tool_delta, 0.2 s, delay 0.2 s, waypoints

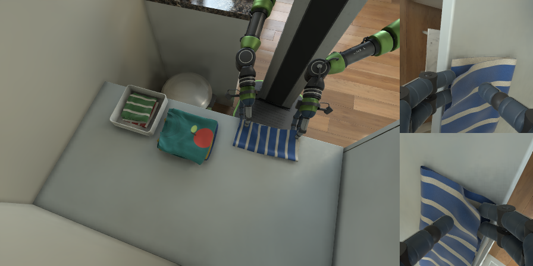R 150 796 371, 3 84 -54, -4 55 84, 27, tips 0 -23 146, 12 22 147, -12 21 147. L 348 797 316, -13 84 -53, -20 -55 -81, 25, tips 0 22 146, 12 -20 147, -12 -21 146. Base. Camera 831, -5 93 37, 100 5 0

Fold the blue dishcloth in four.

R497518486499500500504t500498500i500502500m500502500 L504485488501500500505t500503500i500497500m500497500 B501500500
